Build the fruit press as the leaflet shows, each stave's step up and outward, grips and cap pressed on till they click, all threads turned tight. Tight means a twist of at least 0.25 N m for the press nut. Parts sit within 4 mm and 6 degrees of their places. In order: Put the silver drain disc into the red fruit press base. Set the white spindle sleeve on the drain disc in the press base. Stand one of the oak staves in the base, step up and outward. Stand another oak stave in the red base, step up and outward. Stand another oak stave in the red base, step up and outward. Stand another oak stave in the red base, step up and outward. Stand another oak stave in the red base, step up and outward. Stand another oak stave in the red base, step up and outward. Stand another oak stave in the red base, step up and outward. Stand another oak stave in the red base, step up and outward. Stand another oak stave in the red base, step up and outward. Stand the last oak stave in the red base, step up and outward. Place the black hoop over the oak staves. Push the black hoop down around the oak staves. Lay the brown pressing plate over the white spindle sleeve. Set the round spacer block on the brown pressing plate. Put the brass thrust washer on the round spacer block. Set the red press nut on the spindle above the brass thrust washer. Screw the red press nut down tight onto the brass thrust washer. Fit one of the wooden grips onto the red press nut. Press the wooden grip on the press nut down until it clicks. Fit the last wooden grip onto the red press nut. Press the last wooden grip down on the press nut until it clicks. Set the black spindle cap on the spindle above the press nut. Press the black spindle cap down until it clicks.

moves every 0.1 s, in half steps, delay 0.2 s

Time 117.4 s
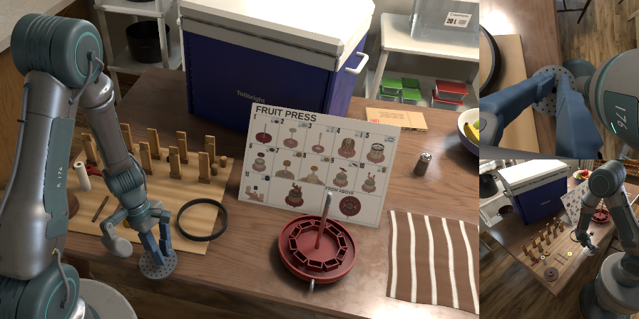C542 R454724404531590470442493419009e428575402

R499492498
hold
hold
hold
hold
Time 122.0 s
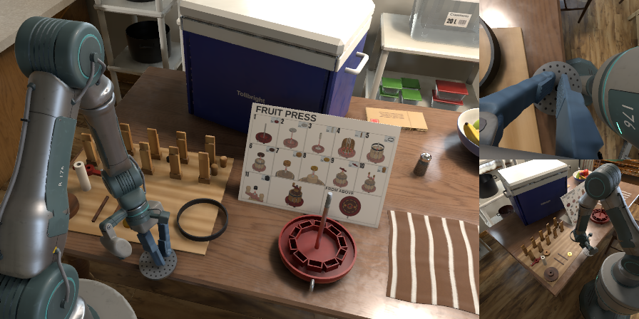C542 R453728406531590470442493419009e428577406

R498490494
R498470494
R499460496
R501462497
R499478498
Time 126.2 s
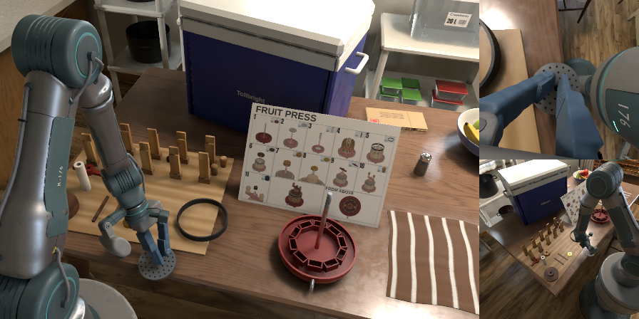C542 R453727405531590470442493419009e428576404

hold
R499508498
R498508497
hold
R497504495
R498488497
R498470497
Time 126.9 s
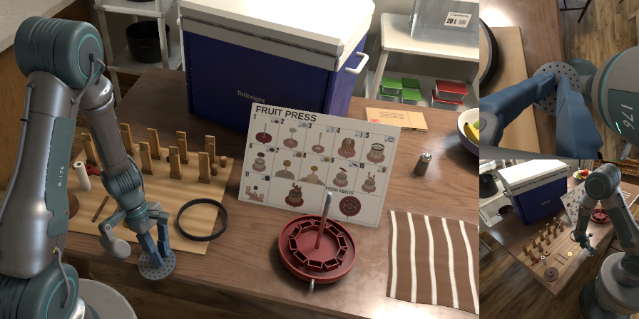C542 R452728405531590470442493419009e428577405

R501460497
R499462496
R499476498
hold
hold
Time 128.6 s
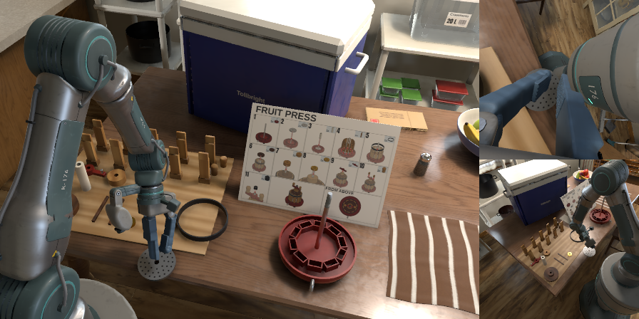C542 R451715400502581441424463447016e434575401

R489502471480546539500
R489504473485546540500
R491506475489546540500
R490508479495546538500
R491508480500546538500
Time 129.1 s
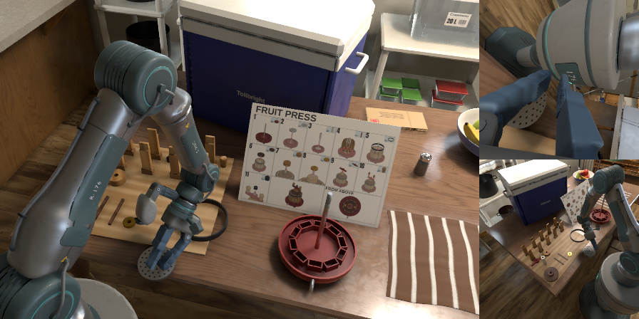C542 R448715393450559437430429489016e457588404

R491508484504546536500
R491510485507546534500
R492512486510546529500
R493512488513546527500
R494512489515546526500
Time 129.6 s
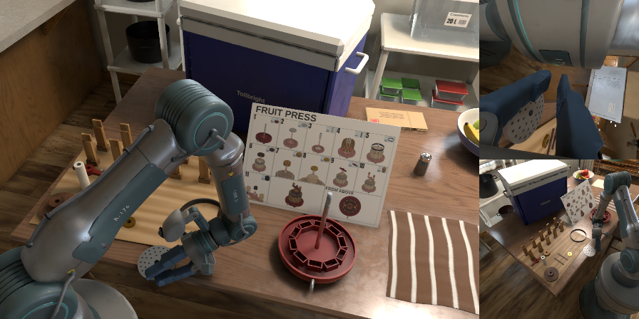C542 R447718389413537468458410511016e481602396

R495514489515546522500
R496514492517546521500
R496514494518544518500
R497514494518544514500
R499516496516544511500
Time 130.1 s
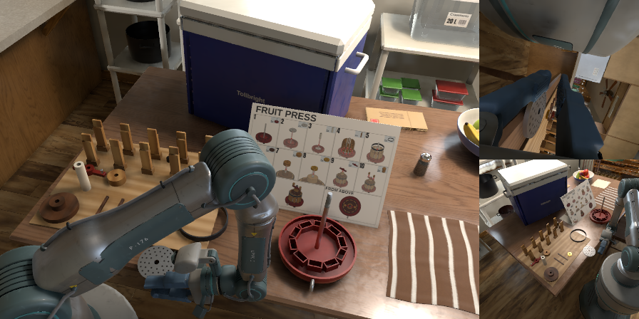C542 R446722387402517512484402510016e499615378

R499516496517544510500
R499518498518544509500
R500520500518544505500
R499518503515540503500
R499516503512534504500
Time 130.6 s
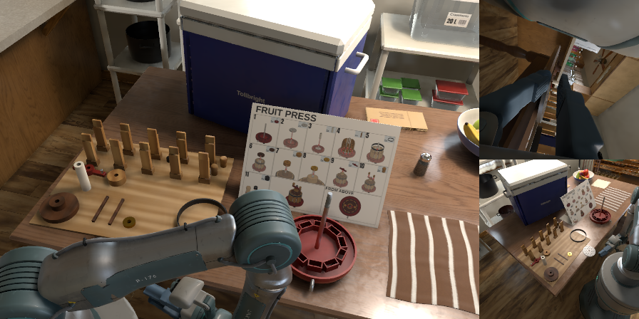C542 R446727387414502551496400498016e510630356

R500514503510526503500
R500510503506518500500
hold
hold
R499498499501500499500
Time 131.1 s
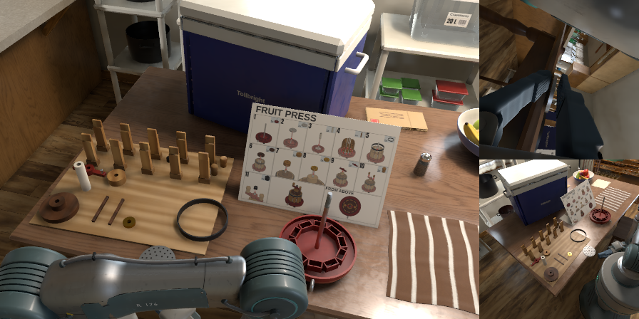C542 R447730388429495570497401490016e514642342

hold
R499498499500500500500
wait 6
R497498500
hold
R496498499
hold
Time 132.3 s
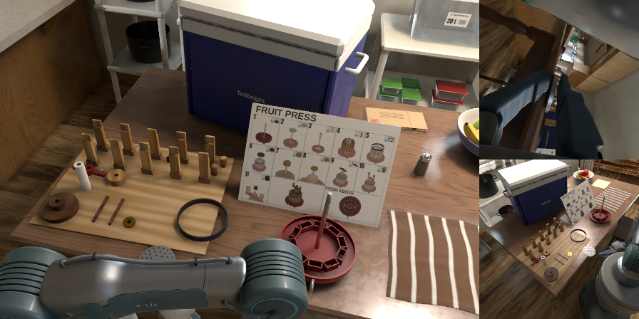C542 R446731388430495571497401489016e514642341

hold
R495496514
R490494527
R488492536
R488490535
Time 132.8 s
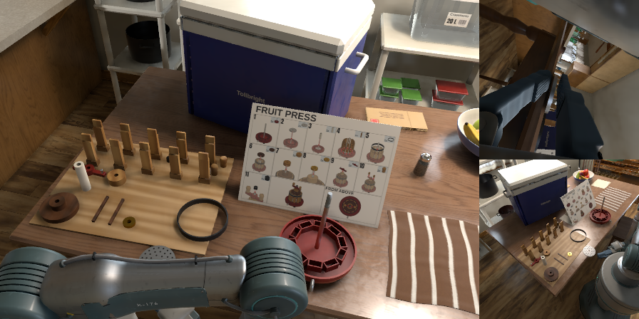C542 R446730390430495571497401489016e514642342

R490492530500500503500
R490496524
R490496518
R493496516
R494496509
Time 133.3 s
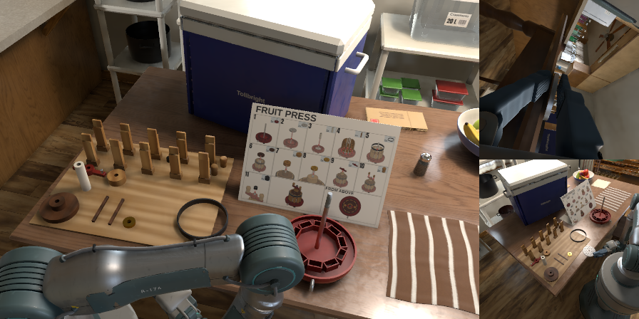C542 R443729398429494571498401490016e513642354

hold
hold
R499498499501500499484
R499498499
hold
hold
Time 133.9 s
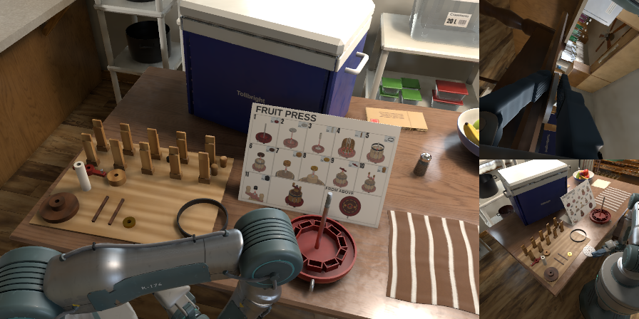C542 R443729400430494571498401489016e513642357

hold
hold
hold
hold
R500478497500500500500
R506456497
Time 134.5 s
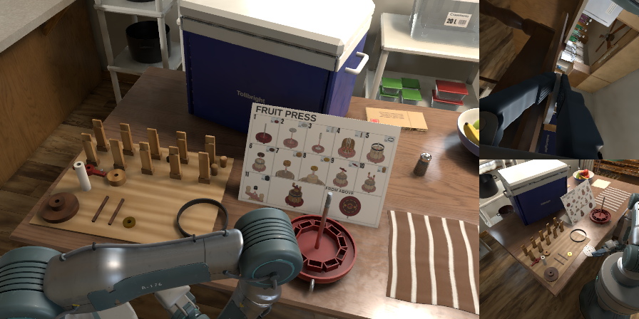C542 R443729400429494571498401489007e513642357

R518442496499504499500
R535438495496508499500
R555434495493514499500
R569430493489518498500
R582430492489522498500
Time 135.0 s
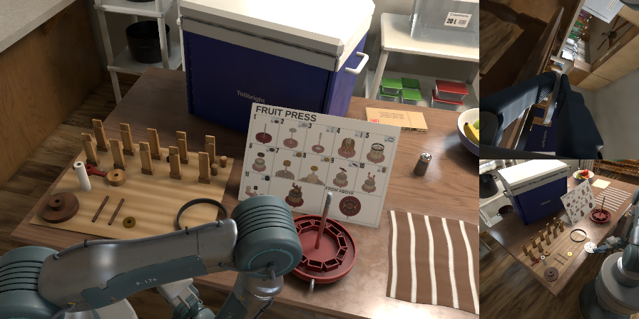C542 R447719399432496573497400492007e510629354

R590430494488526498500
R596430495491528498500
R597430496491530499500
R596434496493530500500
R599436497496530500500
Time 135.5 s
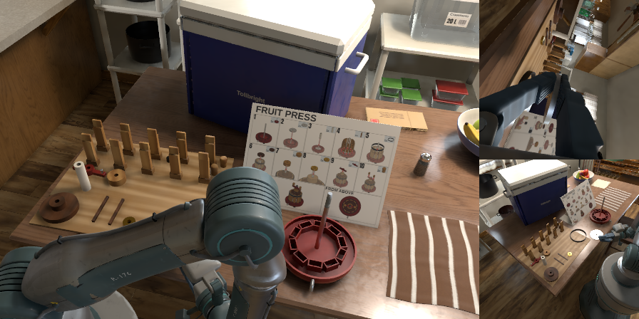C542 R469701398448507585494400504007e500602342

R601438497498530499500
R601438496500530500500
R603440498502530501500
R605442498502530501500
R607444499504530501500
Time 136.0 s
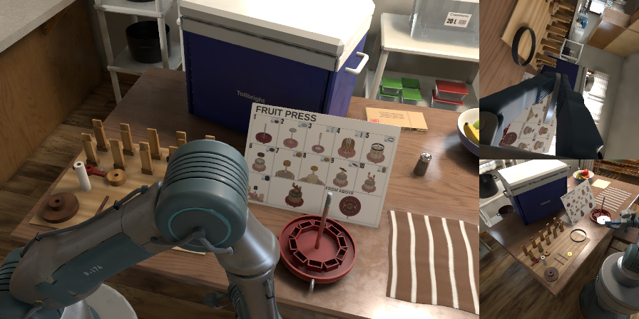C542 R496685397471511595496401511007e488587337

R608446500506530499500
R607450502510530499500
R604454504510528499500
R594464507510524500500
R580472507510520500500
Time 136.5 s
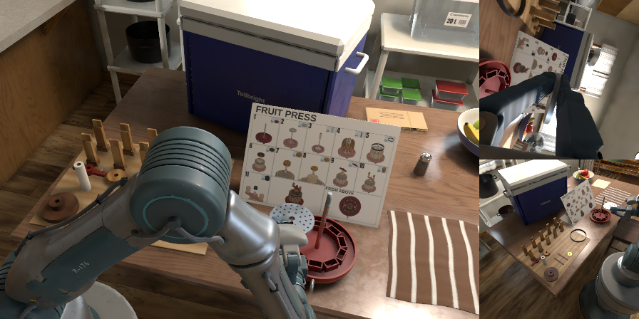C542 R524671397497508600500400508007e483582336

R558484507508516500500
R539492507506510499500
R519498504504506500500
hold
hold
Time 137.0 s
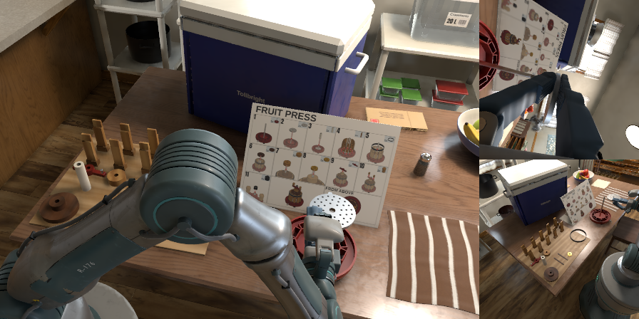C542 R543665399512501599501400500007e485584337

hold
hold
R498496498500500498500
hold
hold
hold
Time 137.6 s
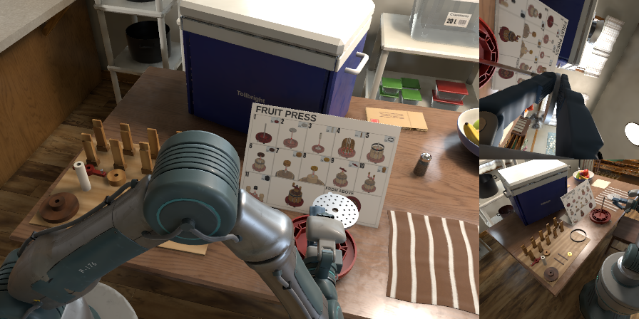C542 R544665399513500599501400500007e485584337

R499500520
R502502540
R502504556
R504502558
R501502554502500500500
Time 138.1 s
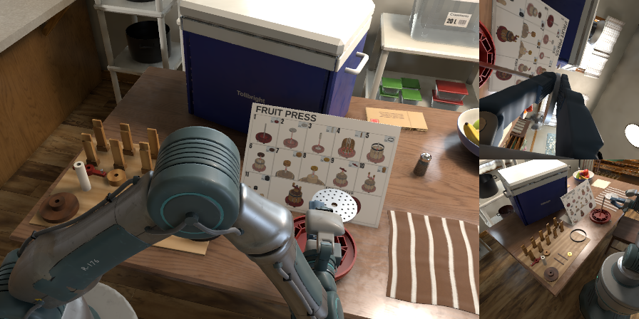C542 R545666405513500599500400500007e486585340

R500504546
R500508530
R500510514
R498514502
R498514498
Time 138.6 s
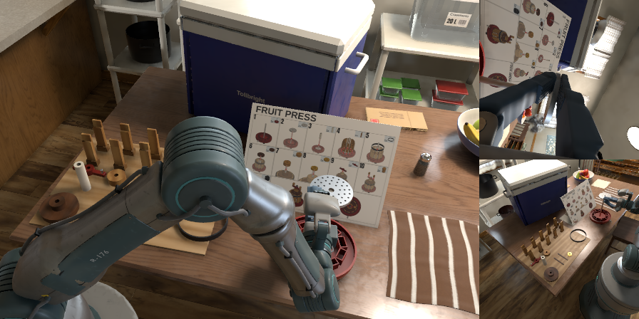C542 R545668417513499599500400499007e488587348

hold
R498500498
hold
hold
R498510498
R498526498
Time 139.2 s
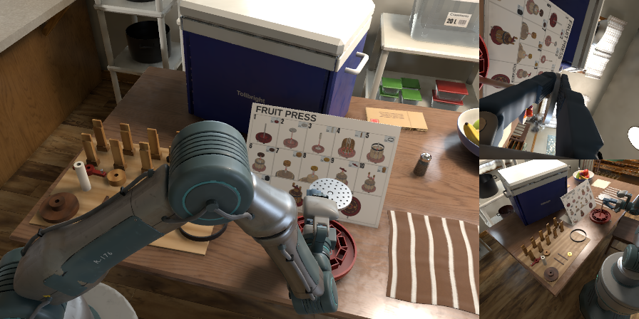C542 R545671417513499599500400499007e490589348

R498538498
R498540498
R495532497
R497522496
R498510498
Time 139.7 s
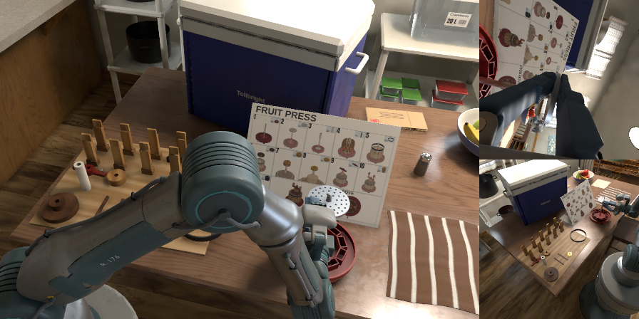C542 R545678417513499599500400499007e494594349

hold
hold
hold
hold
hold
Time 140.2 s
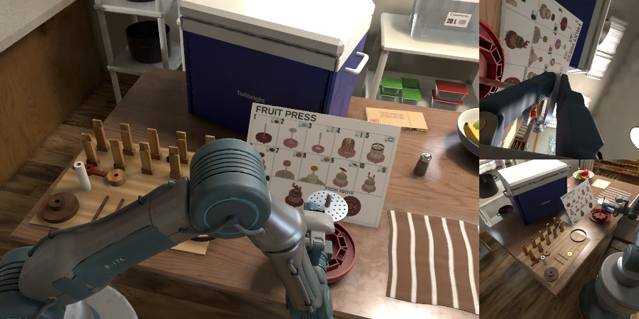C542 R545682417513499599500400499007e496597349

hold
R497496496
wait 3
R498518498
R498540498
R498560498
R498568498
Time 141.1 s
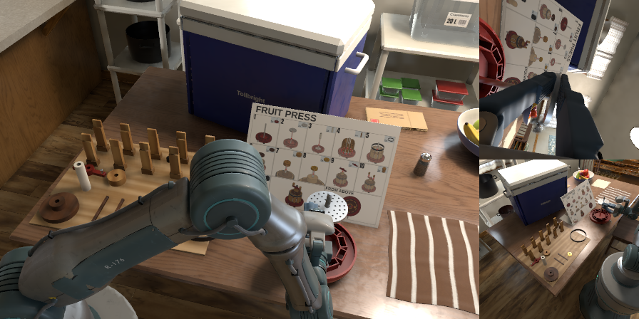C542 R545683417513500599500400499007e496597349

R498570498
R498562498
R496548499
R496532499
R498514498
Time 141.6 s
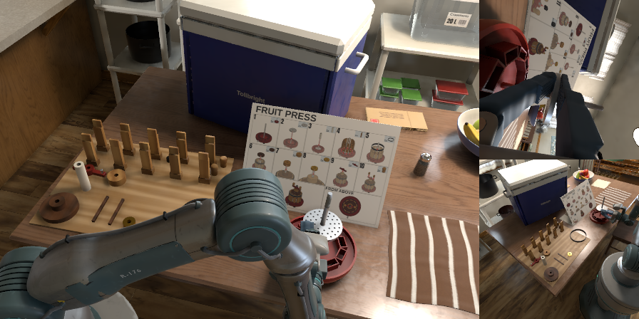C542 R545701417513499599500400499007e505612349

R498502498
hold
hold
R498496498500500500517
hold
hold
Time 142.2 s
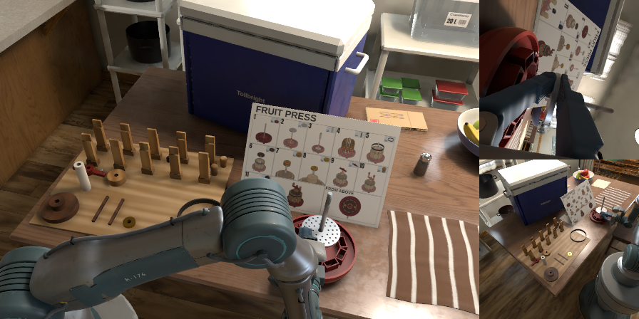C542 R545705417513499599500400499007e506616349

hold
hold
hold
R498498498494500499500
R495500497482500500500
R495502497474500504500
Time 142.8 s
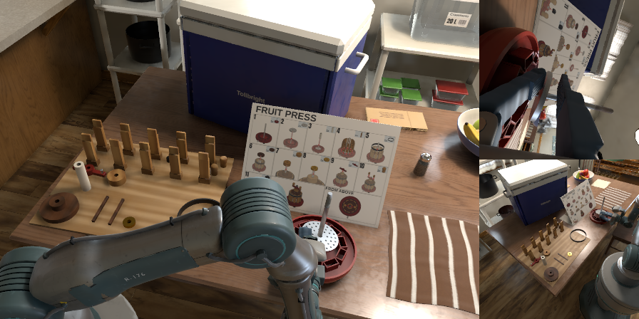C542 R545705417513500599501400500024e506615349

R494502497470500504500
R489502493472500504500
R480498489480500503500
R472496484
R467494480
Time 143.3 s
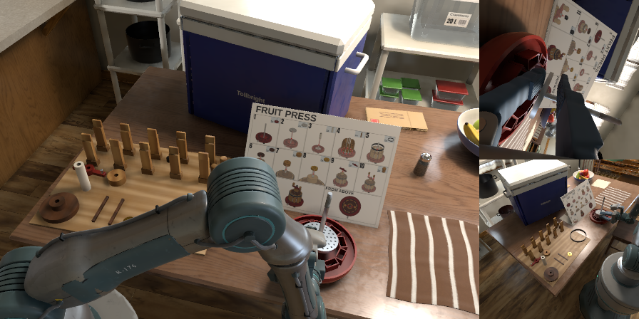C542 R544706416513521597503402521025e501605350

R460484477
R454462478
R452448479498496500518
R455448480496490501500
R462456487496480501500
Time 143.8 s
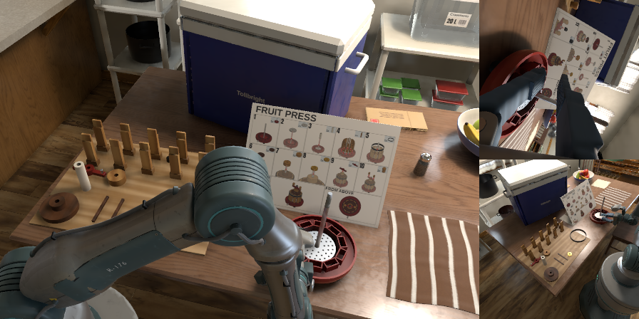C542 R535703412513525596504403524024e496597347

R466466498492468499500
R462474507490458499500
R452478513488452498500
R443482516486450497500
R436484518485450495500
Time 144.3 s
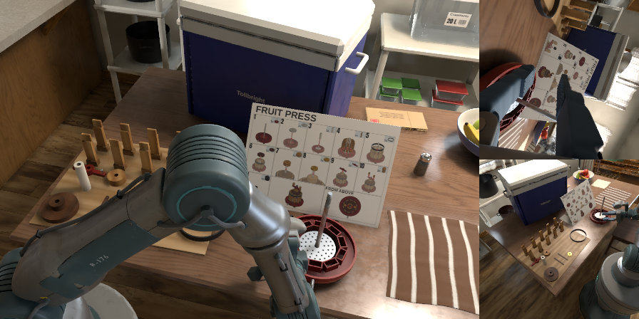C542 R525693410493531595497405531042e489587346

R433486520485450494500
R427486521484448490500
R424488522483448488500
R420490525485446486500
R417492527485446487500
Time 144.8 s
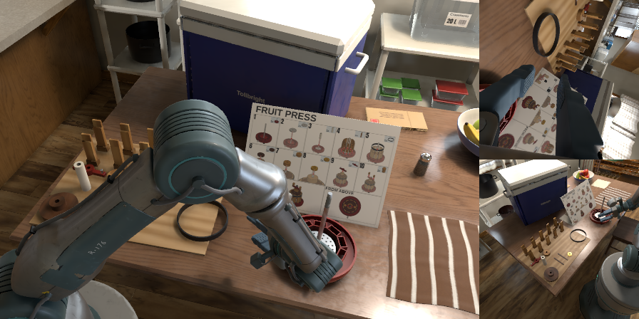C542 R508690415455544577477410538042e484583354

R413492530485446484500
R408494531485446481500
R404494533487444477500
R400496536489442474500
R396496539491442471500
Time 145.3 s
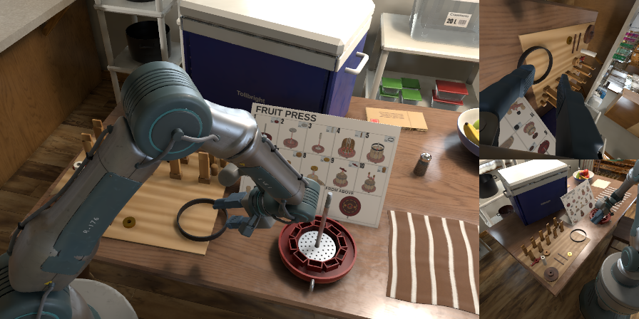C542 R487688422433562541447421531042e472577369

R392498542494442470500
R390498546497442470500
R387500548500444468500
R387500549504444468500
R387500552507446469500
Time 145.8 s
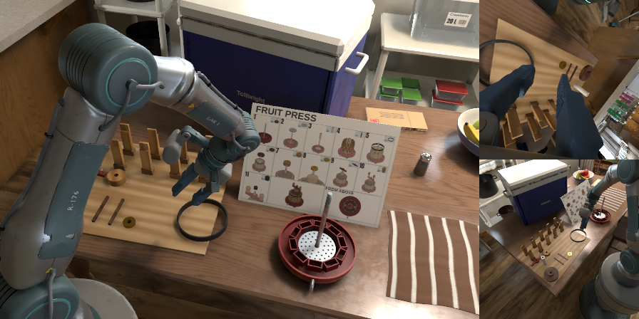C542 R459688433441581501419441500042e451570382

R387502553510448469500
R387504553513450471500
R386506554516452472500
R386506557518454475500
R386508557519456479500
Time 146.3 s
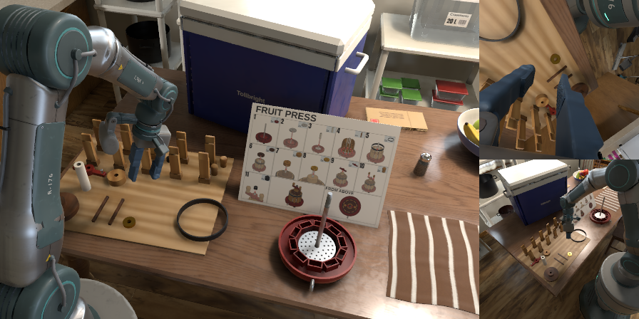C542 R430690447472595484416468455042e427566388

R387510557520460480500
R390512554521464484500
R396514550517472489500
R406516546512484495500
R424516539504494499500
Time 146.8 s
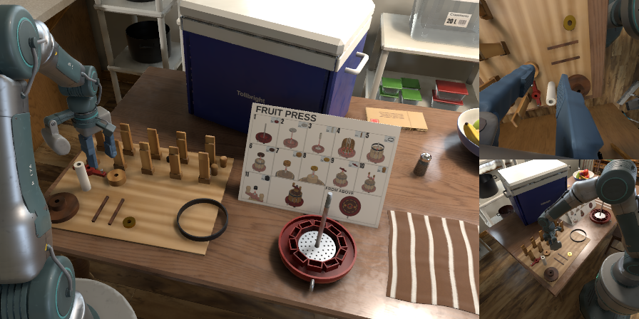C542 R400692462498600495437494423042e409567392

R447514525501498502500
R470508513
hold
R500498500
hold
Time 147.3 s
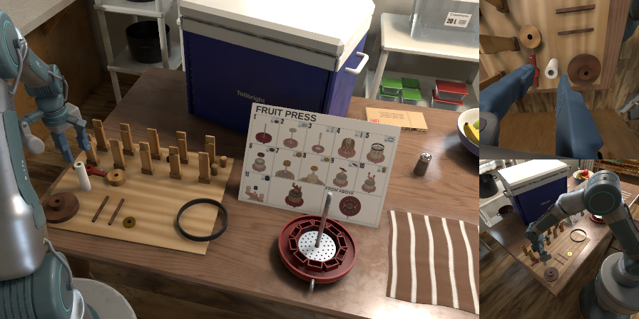C542 R382697471501600499444500417042e399572399

hold
hold
hold
R505498497
R506498498
hold
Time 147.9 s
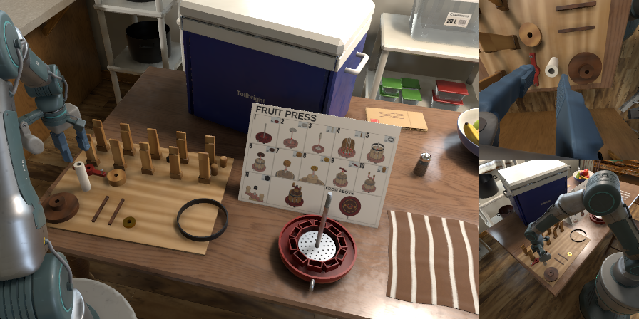C542 R382697471500600499443500417042e399572399

hold
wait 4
R502516496
R505534497
R505546497
R502542499502500499497
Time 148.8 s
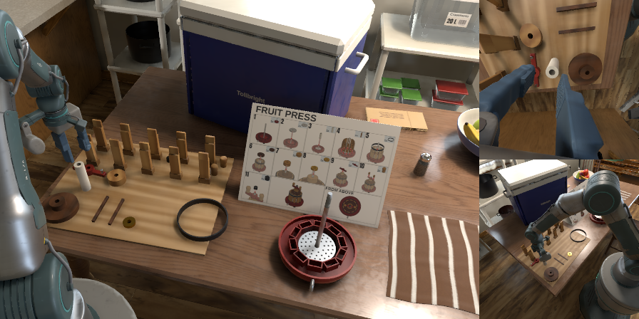C542 R383698471500600499443500418042e400572400

R502532499
R503520501
hold
hold
hold
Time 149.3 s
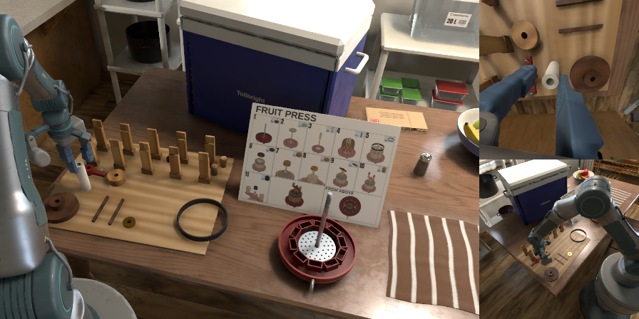C542 R383708471501600500443500418039e398576405

R501498497500500500461
hold
hold
hold
hold
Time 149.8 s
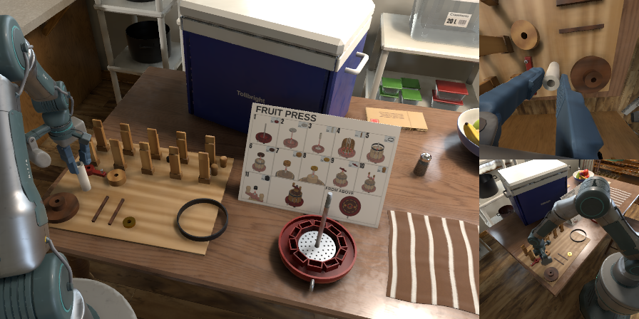C542 R383708471501600500443500418027e398577405

hold
R508476497501502502500
R517454493501504502500
R543438485500510500500
R570436477500516500500
R593436471500520500500
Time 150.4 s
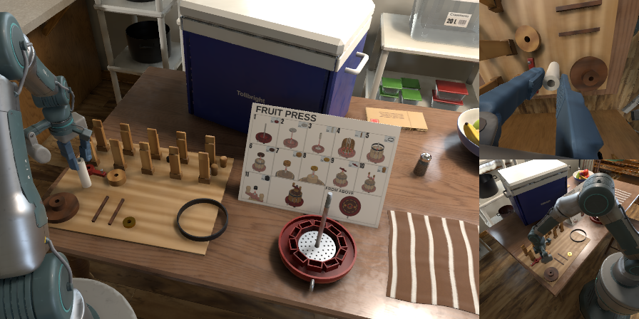C542 R385704471500600500442500418027e400574402

R607438463499524498500
R613442463499524498500
R614446463499526499500
R614450463499526499500
R615450463498526499500
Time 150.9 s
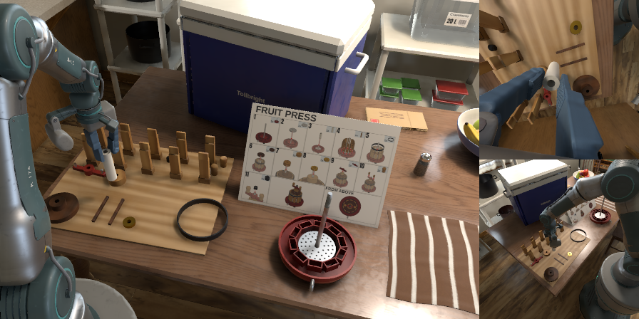C542 R411687462500600500427500432027e411565388

R618452461498526499500
R618454459500526497500
R616456461499526497500
R617456462499526497500
R618458460499526497500
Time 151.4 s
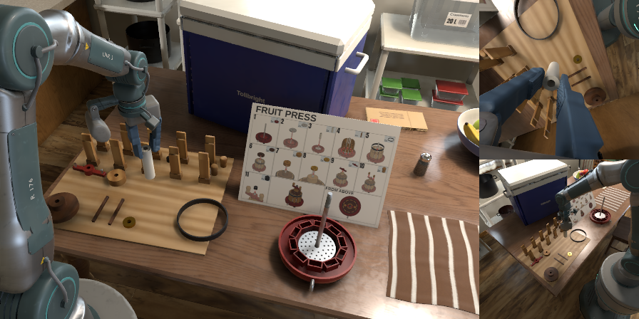C542 R441675453499600500413499451027e421560376

R618458460499526497500
R617458461499526497500
R620460462499526497500
R618462460499526498500
R617462459500526498500
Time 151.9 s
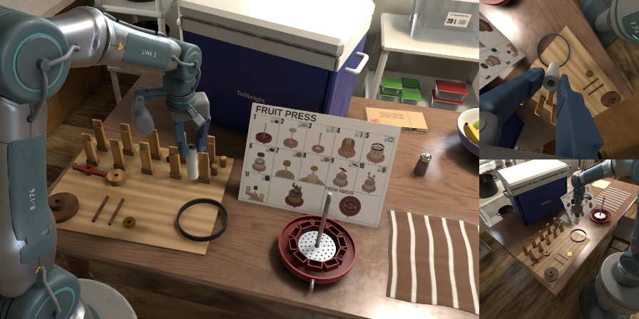C542 R472664443499600500404499473027e428559369

R618462460500526498500
R619464461498528498500
R618466462498528498500
R618466460498526498500
R620466460500526498500
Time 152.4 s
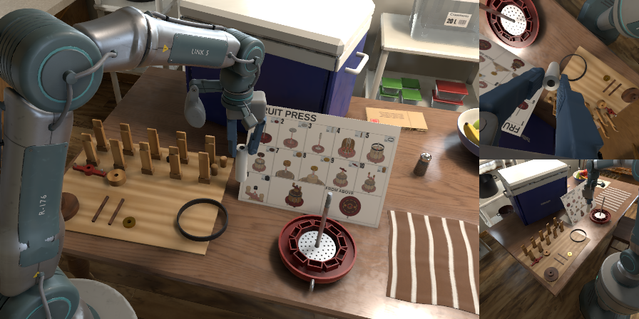C542 R503655433499600500400499497027e439561369

R618468460500526498500
R619472460500528498500
R616474461500526498500
R605480463500524498500
R589486468500520498500
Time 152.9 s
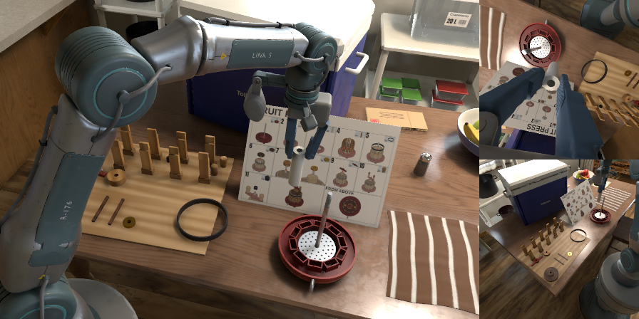C542 R535648423499600500402499522027e455567371

R564496477499516498500
R541504484499510498500
R518504491
hold
hold
